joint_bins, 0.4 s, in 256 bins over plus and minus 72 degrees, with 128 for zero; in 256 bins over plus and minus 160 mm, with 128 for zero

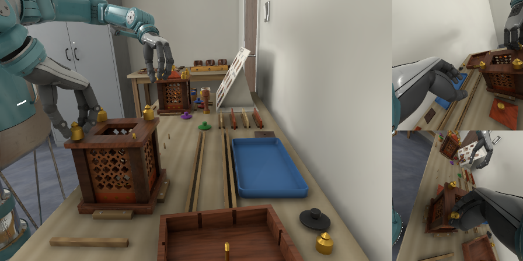R joints 77 44 -88 140 51 -64 41, 316 -52 1003, 0 0 -100, 50 86 0, 17, tips 15 31 124, 23 62 125, 6 62 125. L joints 103 79 -110 123 105 -27 -6, 423 214 1057, 2 -37 -93, -74 62 -26, 29, tips 15 -25 125, 24 -69 125, 6 -69 125. Torso joints 361. Base. Camera 590 -494 1153, -9 94 -34, 100 8 -5

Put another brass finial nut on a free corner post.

128 128 128 128 128 128 128 58 127 111 133 129 138 130 128 137 130 128 128 128 128 128 128 128 78 128 128 128 128 128 128 128 128 128 128 128 128 128
